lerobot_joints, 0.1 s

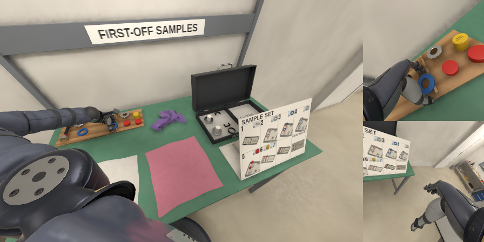R joints 2 77 45 115 84 -103 16, 387 -471 1225, 0 0 -100, 100 0 0, 96, tips 15 -12 123, 21 106 124, 4 106 125, -13 107 122, -28 104 102. L joints 85 104 -119 93 45 -33 71, 338 690 878, 1 1 -100, -65 -76 -1, 78, tips 15 -1 124, 24 -93 125, 8 -94 126, -10 -40 66, -21 -40 59. Torso joints 748. Base. Head 32 46. Camera 119 43 1460, 59 36 -72, 52 -85 0
{"right_j1.pos": 1.8, "right_j2.pos": 76.9, "right_j3.pos": 45.5, "right_j4.pos": 115.0, "right_j5.pos": 84.2, "right_j6.pos": -103.0, "right_j7.pos": 15.7, "right_grip.pos": 100, "right_thumb_x.pos": 14.9, "right_thumb_y.pos": -12.0, "right_thumb_z.pos": 123.1, "right_index_x.pos": 21.1, "right_index_y.pos": 105.6, "right_index_z.pos": 124.2, "right_middle_x.pos": 3.9, "right_middle_y.pos": 106.3, "right_middle_z.pos": 125.3, "right_ring_x.pos": -12.6, "right_ring_y.pos": 106.7, "right_ring_z.pos": 121.6, "right_little_x.pos": -28.2, "right_little_y.pos": 104.3, "right_little_z.pos": 102.2, "left_j1.pos": 85.0, "left_j2.pos": 103.9, "left_j3.pos": -118.8, "left_j4.pos": 93.0, "left_j5.pos": 45.4, "left_j6.pos": -33.1, "left_j7.pos": 71.3, "left_grip.pos": 81, "left_thumb_x.pos": 14.9, "left_thumb_y.pos": -0.6, "left_thumb_z.pos": 124.2, "left_index_x.pos": 24.0, "left_index_y.pos": -93.3, "left_index_z.pos": 125.3, "left_middle_x.pos": 8.3, "left_middle_y.pos": -93.8, "left_middle_z.pos": 126.0, "left_ring_x.pos": -9.7, "left_ring_y.pos": -39.9, "left_ring_z.pos": 66.1, "left_little_x.pos": -20.9, "left_little_y.pos": -39.5, "left_little_z.pos": 59.3, "t1.pos": 747.5, "forward.pos": 0.0, "left.pos": 0.0, "turn_left.pos": 0.0, "pan.pos": 31.6, "tilt.pos": 45.9}

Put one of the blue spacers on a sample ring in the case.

{"right_j1.pos": 1.7, "right_j2.pos": 77.0, "right_j3.pos": 45.3, "right_j4.pos": 115.0, "right_j5.pos": 84.2, "right_j6.pos": -102.9, "right_j7.pos": 15.9, "right_grip.pos": 100, "right_thumb_x.pos": 14.9, "right_thumb_y.pos": -12.0, "right_thumb_z.pos": 123.1, "right_index_x.pos": 21.1, "right_index_y.pos": 105.6, "right_index_z.pos": 124.2, "right_middle_x.pos": 3.9, "right_middle_y.pos": 106.3, "right_middle_z.pos": 125.3, "right_ring_x.pos": -12.6, "right_ring_y.pos": 106.7, "right_ring_z.pos": 121.6, "right_little_x.pos": -28.2, "right_little_y.pos": 104.3, "right_little_z.pos": 102.2, "left_j1.pos": 84.7, "left_j2.pos": 104.2, "left_j3.pos": -117.8, "left_j4.pos": 93.4, "left_j5.pos": 46.6, "left_j6.pos": -33.7, "left_j7.pos": 69.6, "left_grip.pos": 82, "left_thumb_x.pos": 14.9, "left_thumb_y.pos": -0.7, "left_thumb_z.pos": 124.2, "left_index_x.pos": 24.1, "left_index_y.pos": -93.5, "left_index_z.pos": 125.3, "left_middle_x.pos": 6.9, "left_middle_y.pos": -93.6, "left_middle_z.pos": 125.3, "left_ring_x.pos": -9.8, "left_ring_y.pos": -39.8, "left_ring_z.pos": 66.1, "left_little_x.pos": -20.6, "left_little_y.pos": -39.6, "left_little_z.pos": 59.3, "t1.pos": 747.7, "forward.pos": -0.1, "left.pos": 0.0, "turn_left.pos": 0.0, "pan.pos": 31.5, "tilt.pos": 45.9}
